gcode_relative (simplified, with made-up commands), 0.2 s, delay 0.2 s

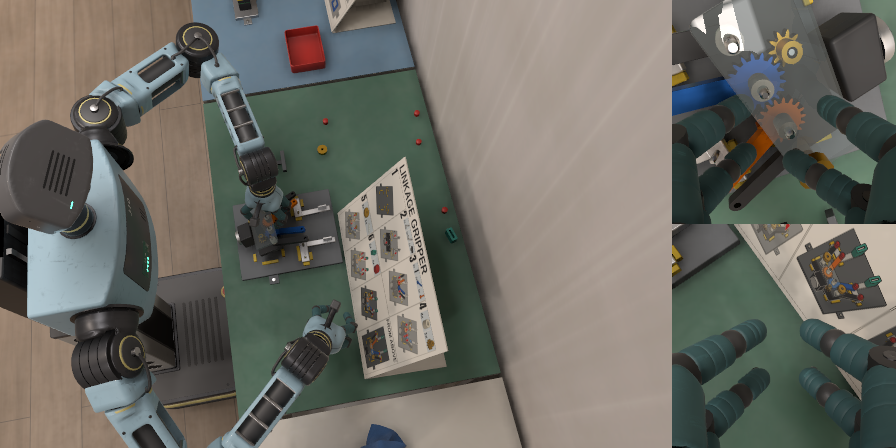R 473 -194 109, 33 47 -82, 81 -59 -1, 20, tips 19 -18 131, 19 18 131, -19 18 131, -19 -18 131. L 356 97 71, -6 -10 -99, -92 38 1, 39, tips 19 28 131, 19 -27 132, -19 -27 132, -19 7 124. Base. Camera 444 -462 1371, 5 36 -93, 98 -18 -2

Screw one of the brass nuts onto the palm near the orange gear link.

T1 G91 G1 X-0.1 Y-0.5 Z0.0 A0.0 B0.0 C0.0 S19.8
T2 G91 G1 X-0.1 Y-0.5 Z0.1 A0.0 B0.0 C0.0 S23.9
T2 M100 (thumb) 0.1 -2.0 0.4
T2 M100 (ring) 0.0 7.3 -1.4
